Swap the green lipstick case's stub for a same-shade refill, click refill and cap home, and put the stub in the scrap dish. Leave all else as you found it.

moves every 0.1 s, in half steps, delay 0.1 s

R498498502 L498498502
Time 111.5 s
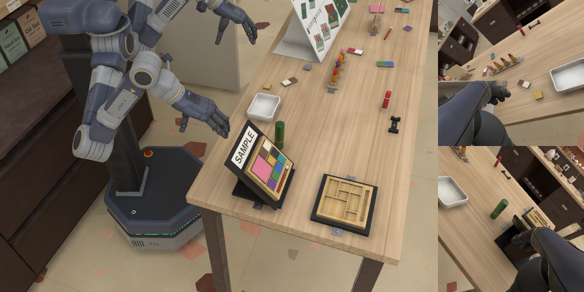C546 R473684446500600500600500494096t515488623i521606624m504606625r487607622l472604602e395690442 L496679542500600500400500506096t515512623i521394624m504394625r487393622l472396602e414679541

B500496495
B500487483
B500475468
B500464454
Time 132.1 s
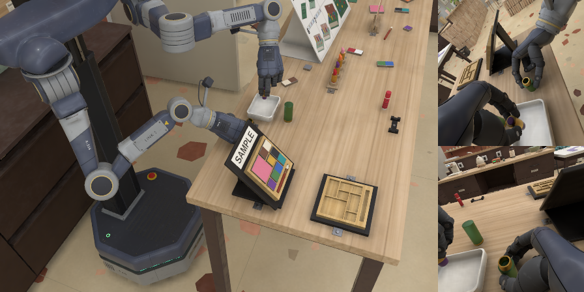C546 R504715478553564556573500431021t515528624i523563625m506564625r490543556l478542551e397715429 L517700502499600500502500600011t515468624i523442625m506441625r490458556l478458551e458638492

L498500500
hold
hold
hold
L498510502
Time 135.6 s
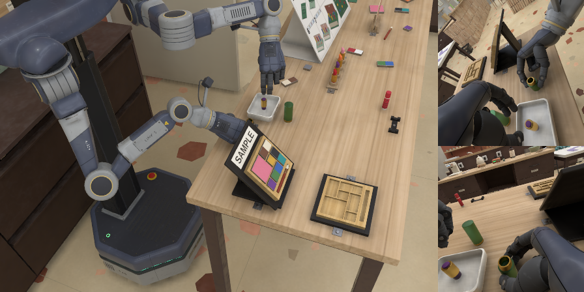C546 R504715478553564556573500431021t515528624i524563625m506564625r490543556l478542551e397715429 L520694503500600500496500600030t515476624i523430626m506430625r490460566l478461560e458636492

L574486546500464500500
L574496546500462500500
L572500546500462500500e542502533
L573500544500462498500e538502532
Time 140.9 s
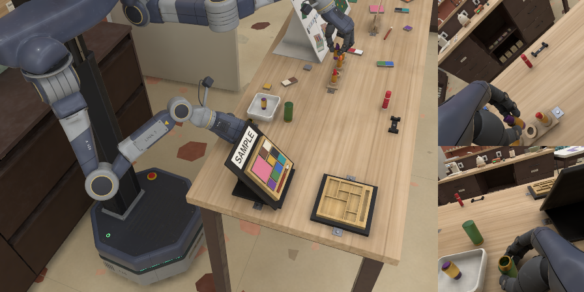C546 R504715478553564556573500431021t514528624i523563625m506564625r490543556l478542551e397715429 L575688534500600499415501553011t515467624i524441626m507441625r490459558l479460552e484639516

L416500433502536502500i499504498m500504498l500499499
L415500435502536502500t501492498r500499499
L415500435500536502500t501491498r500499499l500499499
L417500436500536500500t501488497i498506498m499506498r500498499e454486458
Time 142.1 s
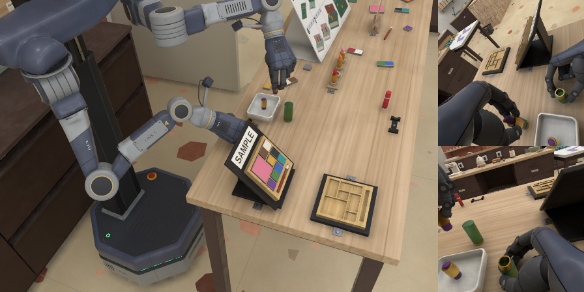C546 R504715478553564556573500431021t514528624i523563625m506564625r490543556l478542551e397715429 L523688493500600500475501597011t515467624i524441625m506440625r490457556l478458551e451632490

L420506441502532502500
L440528455500526502500t501489497i499506499m500505498e458514485
L461550471498516500500t501487496i499507498m500506497e475514491
L482552488500508500500t501486496e489518494
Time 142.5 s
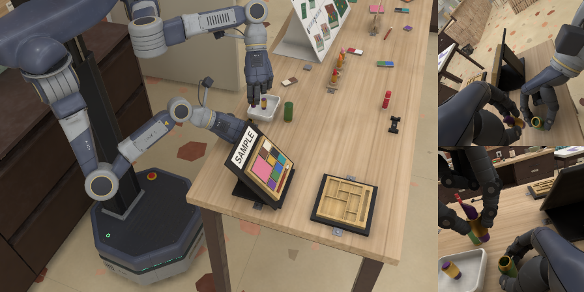C546 R504715478553564556573500432021t514528624i523563625m506564625r490543556l478542551e397715429 L506691480500600500499500600011t515467624i524441625m506440625r490457556l478458551e438636485

L495536497t501487496e502514498
L500518502t501488496i499506498m500505498
hold
Lt501489497
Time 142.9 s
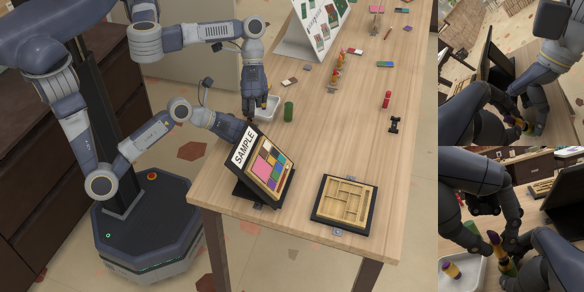C546 R504715478553564556573500432021t514528624i523563625m506564625r490543556l478542551e397715429 L504699479500600501502499600011t515467624i524442625m506440625r490457556l478458551e437639484

hold
hold
hold
L500500502i498505498
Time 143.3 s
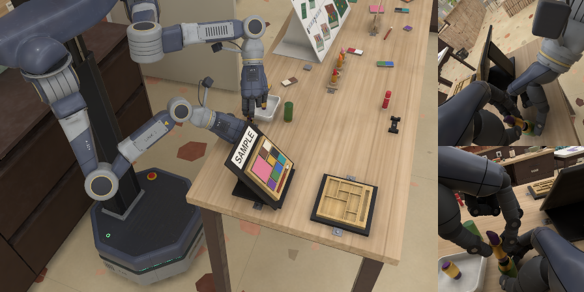C546 R504715478553564556573500432021t514528624i523563625m506564625r490543556l478542551e397715429 L504699479500600500502500600011t515467624i524442625m506440625r490457556l478458551e437639484

Lt501489497
Lt501490497
Lt502489497
hold
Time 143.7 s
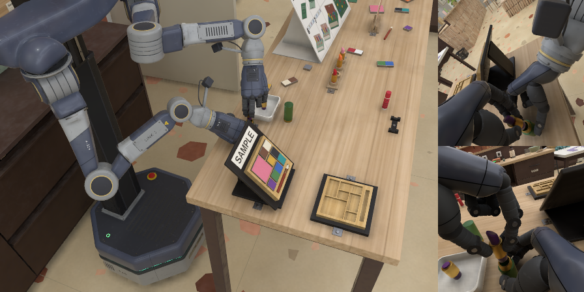C546 R504715478553564556573500432021t514528624i523563625m506564625r490543556l478542551e397715429 L504699479500600500502500600011t515467624i523441625m506440625r490457556l478458551e437639484

hold
L499502504498500500500
L499504504496500499500
L499506504
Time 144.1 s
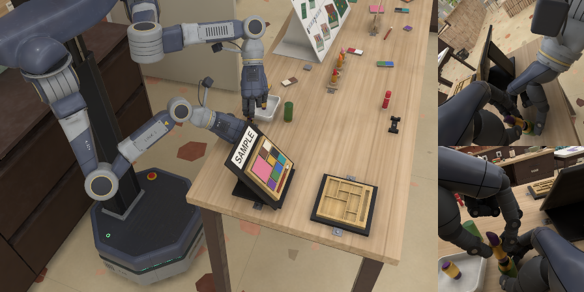C546 R504715478553564556573500432021t514528624i523563625m506564625r490543556l478542551e397715429 L504700479500600500502500600011t515467624i523441625m506440625r490457556l478458551e437639484

L500506502
L500506502t501488496i499506498
L500508502
L500510502
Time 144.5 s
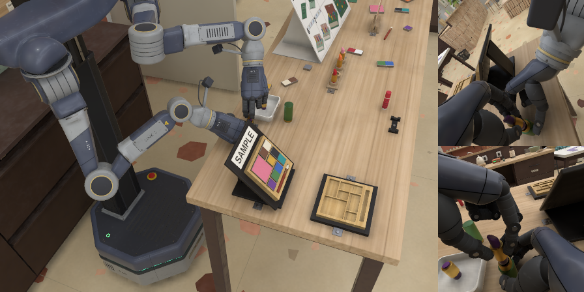C546 R504715478553564556573500432021t514528624i523563625m506564625r490543556l478542551e397715429 L504701479500600499502501600011t515467624i524441625m506440625r490457556l478458551e438640484

L498510502498500500500
L498506502t500488496i499507498
L500502502
hold
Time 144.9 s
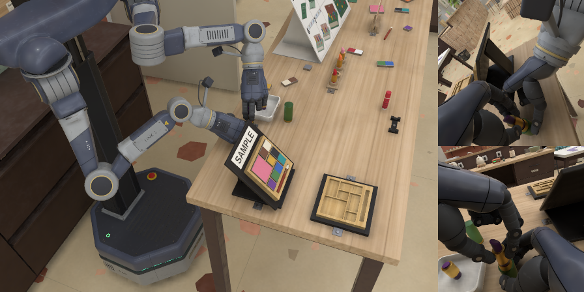C546 R504715478553564556573500432021t514528624i523563625m506564625r490543556l478542551e397715429 L504703479500600498502502600011t515467624i524441625m506440625r490457556l478458551e438641484

hold
L498506502t501485495i498508497m499507497
L498512502t503477491i497512495m499511495l500500501
L500516502t503474489i497514495m499513494
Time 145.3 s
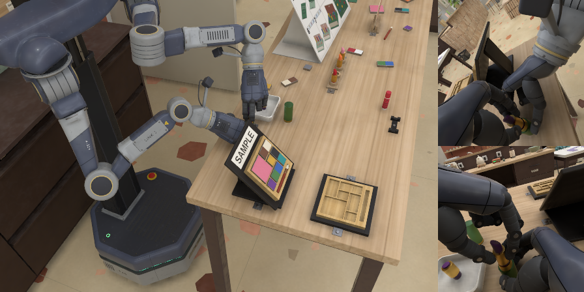C546 R504715478553564556573500432021t514528624i523563625m506564625r490543556l478542551e397715429 L504704479500600498502502600011t515466624i524441625m506440625r490457556l478458551e438641484

L500518502t503473489
L500522502t503473488l501500500
Rt501522492m500489495 L500526502i497515494m500513494
L500518502t503474489
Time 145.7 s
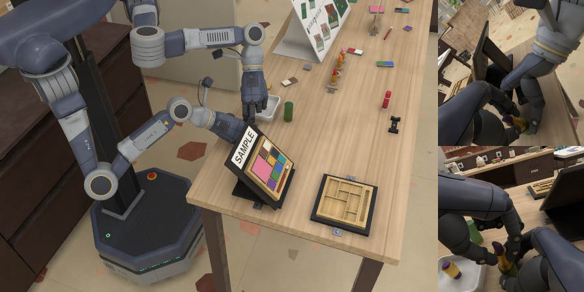C546 R504715478553564556573500431021t515528624i523564625m506565626r490543556l478542551e397715429 L504705479501600497502503600009t515466623i524442625m506441624r490457556l478458551e438643484

L500508502i497514494
Rt501523492 L500498502e498494500
Rt501525491i498486496m500488496 L500492502e502486502
Rt501527490 L500492502t503475490i498514495e504490503
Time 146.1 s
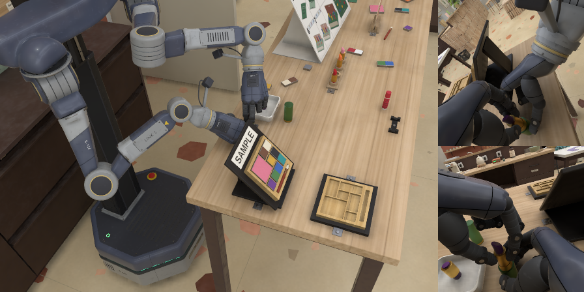C546 R504715478553564556573500432021t515528624i523563625m506564625r490543556l478542551e397715429 L505705479500600498502502600010t515466623i523441625m507440625r490457556l478458551e438641484

Ri498486495 Le500498500
Rt501526491i498486495 Lt503476491i498513495m499513494
Rt501525491i498487495 Lt502477491m499512494
Rt500524492i498488496m499489496 Lt502483494i498509496m499509496
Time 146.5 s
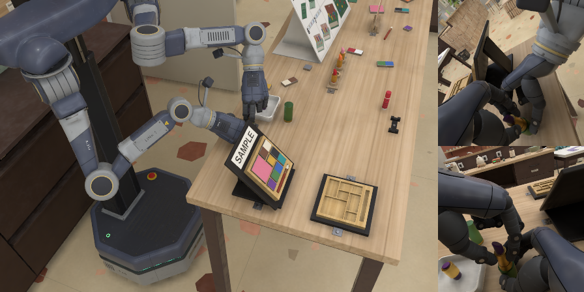C546 R504715478553564556573500431020t515528624i524563625m507564625r490543556l478542551e397715429 L505704479500600498502502600010t515466624i524441626m507440625r490457556l478458551e438641484

Rt500523492 L498498502t500494498i499503499m500503499
L498500502t500501500i500499500m500499500
Rt501522493 Lt500502500i500498500m501498500
Lt500503500i500497500m500497500
Lt500504500i500496500m500496500
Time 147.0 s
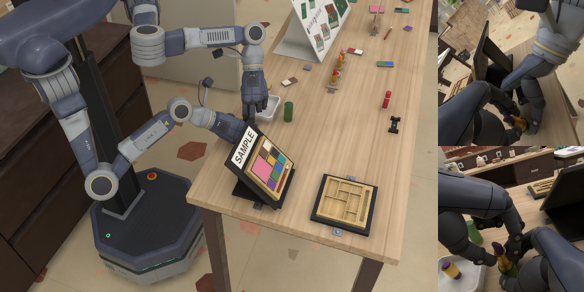C546 R504715478553564556573500431021t515528624i524563625m506564625r490543556l478542551e397715429 L504704479500600498502502600014t515468624i525439626m507438625r490457556l478458551e438641484

L500496502t500512500i500487500m500487500r500502503l501502502
L500484502i499488500m500489500r500501503l500501503
L500468502m500491500r500502506l501502506
L500444502r500501503l500500504
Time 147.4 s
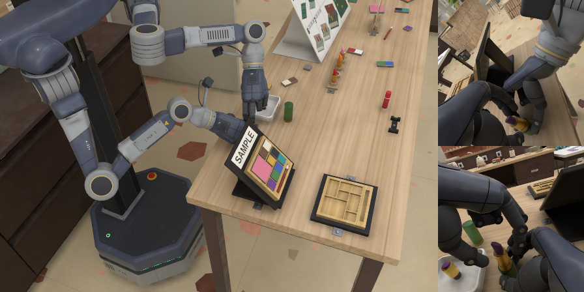C546 R504715478553564556573500431021t515528624i524563625m506564625r490543556l478542551e397715429 L505702479500600498502502600036t515479624i524427626m507427625r490458559l478459553e438641484

Rt501523492 L507428504r500500502l500501502
L542444515502500500500r500500502l500500502
L580474529m500501500
L599494535r500500502
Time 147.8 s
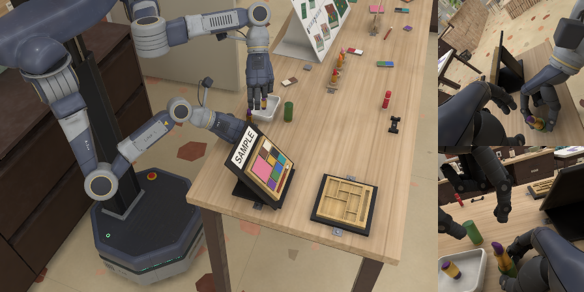C546 R504715478553564556573500431021t515528624i524563625m506564625r490543556l478542551e397715429 L511690481500600499502501600040t515481624i524426626m507425625r490459562l478460557e441636486

Rt501524492i498487496 L599504535r500500502l500500501
L588514530500500500500r500500502l500500501
L572524525
L544530515r500501501
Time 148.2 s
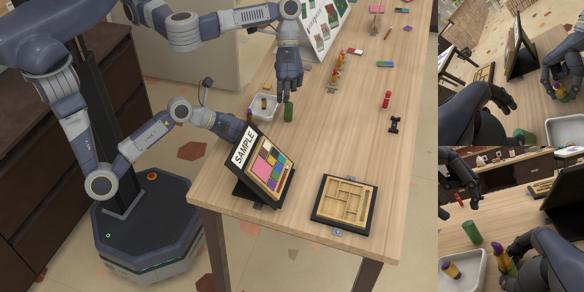C546 R504715478553564556573500431021t515528624i524563626m506564625r490543556l478542551e397715429 L531692487499600500502500600040t515481624i524426626m507426625r490459565l478460559e462639494

L517530508500498498500r500501501l501501501e514512509
L502518502
hold
hold
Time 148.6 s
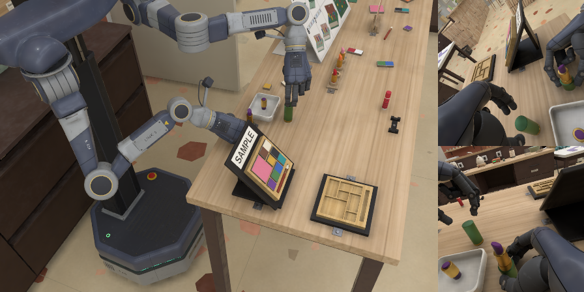C546 R504715478553564556573500431021t515528624i524563626m506564625r490543556l478542551e397715430 L536697489500600500502500600040t515481624i524426626m507426625r490460566l479461560e467642497

hold
Rt501523493i498488496 L498510500
L498524500
L498538502
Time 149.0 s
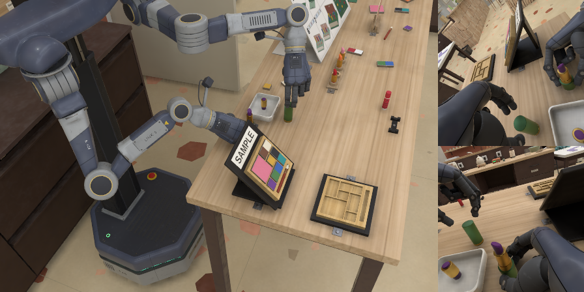C546 R504715478553564556573500431021t515528624i524563626m506564625r490543556l478542551e397715430 L535699489500600500502500600040t515481624i524426626m507426625r490460566l479461560e467642497

L498544502
L498540502
Rt501522493m500490496 L498528502
L500516502
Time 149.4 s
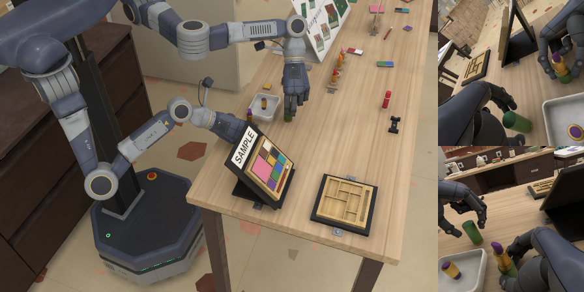C546 R504715478553564556573500431021t515528624i524563626m506564625r490543556l478542551e397715430 L535708489500600500502500600040t515481624i524426626m507426625r490460566l479461560e467648497

hold
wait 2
Lt500493501i500509500m500509500
Lt500489501i500512500m500511500
Lt500489501i500506500m500505500
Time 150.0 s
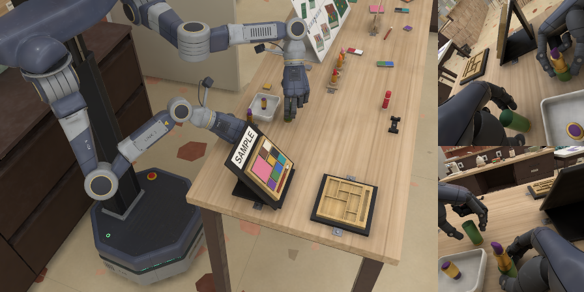C546 R504715478553564556573500431021t515528624i524563626m507564625r490543556l478542551e397715430 L535709489500600500502500600037t515480624i524427626m507428625r490460566l479461560e467649497

Lt500495500i500505500m500505500
Lt500497499i500504499m500503499
Lt501490496i499509497m499508497r500500498l500499498
L498492502t502483494i498510496m499509496r500500497l501500497
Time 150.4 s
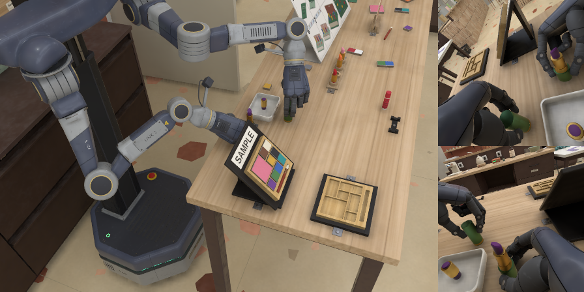C546 R504715478553564556573500431021t515528624i524563626m507564625r490543556l478542551e397715430 L535709489500600500502500600022t515473625i524435626m507435626r490460566l479461560e467649497

Rt502521493 L498480502t502484495i499508498m499507497e505488503
L498460502t502482495i499509498r500500497l501500497e502474502
L500438502t502480494i499511497m500509497r500500497e503464505
Rt502523493 L498420500l500500497
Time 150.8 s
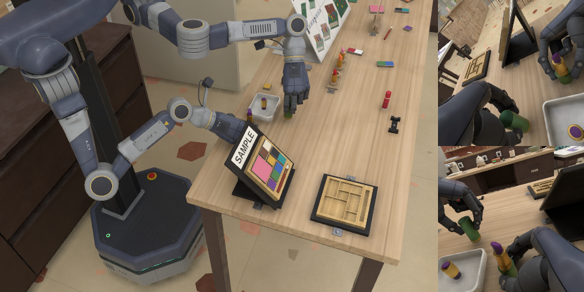C546 R504715478553564556573500431021t515528624i524563626m507564625r490543556l478542551e397715429 L535704489500600500502500600019t515471624i524437626m506437625r490460563l479461557e467646497

L492408498t501482495i498510497m500508497r500500497l500500498
L473418492t501483495i498509497l500500498
L442446482t501485495i498508497m500507497r500499497l500499498
L417472475t501486496m500506497l500499498e429478461
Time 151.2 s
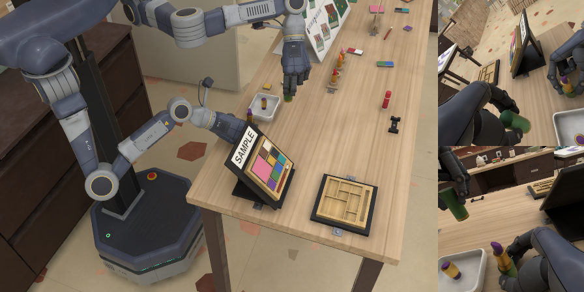C546 R504715478553564556573500431021t515528624i524563626m507564625r490543556l478542551e397715429 L533686488500600500501500600019t515471624i524437626m506437625r490460559l479461554e464637496

L406490470t501487497i498507498m500505498e418482461
L408498471t501486496r499499499l500499499e418504463
L417502477t501485496i499508498m500506498r499499499l500499499e427522468
L436506483e445524478
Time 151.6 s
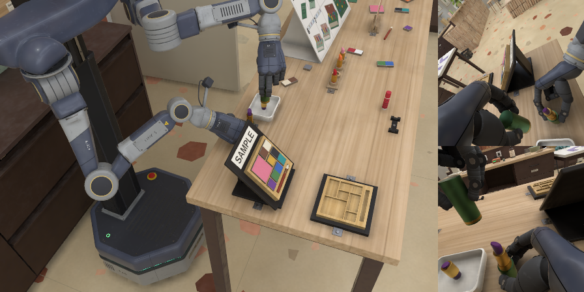C546 R504715478553564556573500431021t516528624i524563626m507564625r490543556l478542551e397715429 L514683482501600499501501600020t515472624i523437625m506437625r490459557l479460552e446634488

L461512490r500499499l500499499
Rt501522493 L482512496t501486496
L494506499
Li498507498r500499499
